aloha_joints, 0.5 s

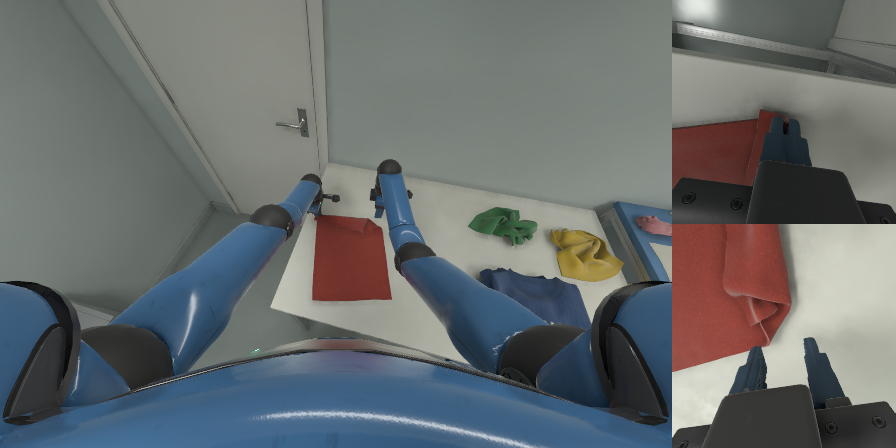R joints -4 36 60 0 -96 -79, 645 -175 906, 1 0 -100, 99 -12 1, 40. L joints -12 52 15 0 -59 88, 685 82 832, 14 -3 -99, 96 -25 14, 4. Torso joints 739. Base. Head 0 57. Camera 101 0 1652, 54 0 -84, 0 -100 0
[-0.217, 0.909, 0.269, 0.004, -1.038, 1.529, 0.04, -0.073, 0.631, 1.048, -0.002, -1.668, -1.379, 0.42, 0.739, 0.000, 0.000, 0.000, 0.000, 1.000]

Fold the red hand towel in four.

[-0.217, 0.926, 0.235, 0.004, -1.024, 1.530, 0.02, -0.123, 0.436, 1.283, -0.050, -1.590, -1.364, 0.42, 0.739, 0.000, 0.000, 0.000, 0.003, 1.000]
